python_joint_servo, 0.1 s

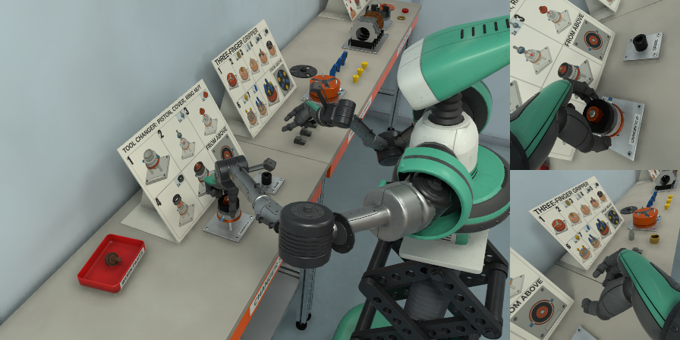R joints 35 20 -39 135 -25 -115 116, 490 -137 169, 76 22 -62, 27 -96 0, 26, tips 15 18 124, 15 76 125, 6 43 74, -10 40 66, -21 39 60. L joints 119 60 -120 107 99 -40 -3, 526 180 81, 0 0 -100, -70 71 0, 66, tips 15 -6 124, 24 -87 125, 6 -87 125, -10 -41 65, -21 -39 59. Torso joints 233. Base. Camera 16 1073 966, 35 -72 -60, -90 -43 0
right.servo_j([0.603, 0.348, -0.683, 2.364, -0.433, -2.006, 2.017])
right.gripper.move(0.026)
right.move_thumb(0.015, 0.018, 0.124)
right.move_index(0.015, 0.076, 0.125)
right.move_middle(0.006, 0.043, 0.074)
right.move_ring(-0.010, 0.040, 0.066)
right.move_little(-0.021, 0.039, 0.060)
left.servo_j([2.082, 1.052, -2.086, 1.869, 1.725, -0.698, -0.057])
left.gripper.move(0.066)
left.move_thumb(0.015, -0.006, 0.124)
left.move_index(0.024, -0.087, 0.125)
left.move_middle(0.006, -0.087, 0.125)
left.move_ring(-0.010, -0.041, 0.065)
left.move_little(-0.021, -0.039, 0.059)
torso.move(0.233)
base.move(0.000, 0.000, 0.000)

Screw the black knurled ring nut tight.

right.servo_j([0.605, 0.349, -0.685, 2.362, -0.431, -2.007, 2.018])
right.move_index(0.015, 0.075, 0.125)
right.move_ring(-0.010, 0.040, 0.065)
left.servo_j([2.072, 1.058, -2.060, 1.981, 1.315, -0.781, 0.594])
left.move_index(0.024, -0.088, 0.125)
left.move_middle(0.006, -0.088, 0.125)
left.move_ring(-0.010, -0.041, 0.066)
